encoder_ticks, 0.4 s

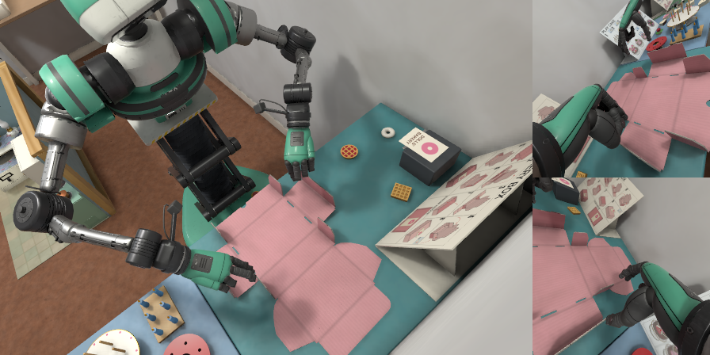R joints 64 50 -55 92 78 -56 -7, 594 -163 891, 3 12 -99, 76 65 10, 82, tips 15 0 124, 24 95 126, 6 98 125, -10 40 66, -22 39 60. L joints 32 51 -29 121 59 -57 2, 493 123 887, 15 -17 -97, -72 66 -23, 0, tips 21 -44 80, 17 -48 124, 6 -44 74, -10 -40 66, -22 -38 59. Torso joints 224. Camera 921 -145 1633, -53 23 -82, 60 78 -17
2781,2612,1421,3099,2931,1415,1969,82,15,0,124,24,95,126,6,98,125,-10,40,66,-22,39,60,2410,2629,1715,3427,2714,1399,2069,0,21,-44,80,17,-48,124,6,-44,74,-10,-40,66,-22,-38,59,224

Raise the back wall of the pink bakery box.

2813,2502,1431,2940,3079,1335,1493,45,15,22,124,24,78,125,6,79,125,-10,41,66,-22,39,60,2409,2629,1715,3427,2715,1400,2068,0,21,-44,80,16,-49,125,6,-44,75,-10,-40,67,-22,-38,59,224
